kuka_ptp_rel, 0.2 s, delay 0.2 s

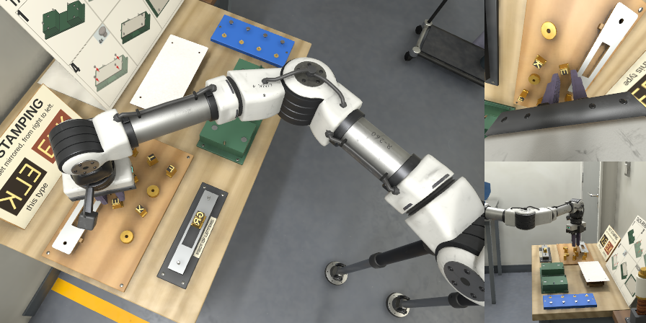R joints 31 86 -87 80 85 -91 101, 828 98 57, 0 0 -100, 78 62 1, 22. Torso joints 617. Base. Camera 566 232 771, 8 -41 -91, -91 -40 10

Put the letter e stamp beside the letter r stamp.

PTP_REL {A1 -0.05, A2 -0.86, A3 -0.44, A4 -0.22, A5 -0.77, A6 0.61, A7 -0.13}
